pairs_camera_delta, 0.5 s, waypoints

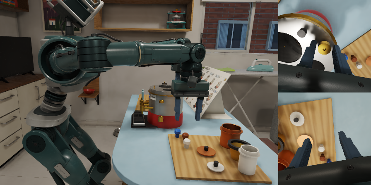R 161 80 688, -2 97 23, -100 -1 -5, 57. L 214 -37 1072, -2 97 24, 53 21 -82, 34. Base. Camera 428, 2 -97 -24

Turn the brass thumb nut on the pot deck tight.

R: position x=+0 y=+0 z=+0 rotation rx=+0.2 ry=-0.1 rz=+0.1 | L: position x=+0 y=+0 z=+0 rotation rx=+1.0 ry=-61.6 rz=-14.9 | base forward=+0 left=+0 turn_left=+0.0
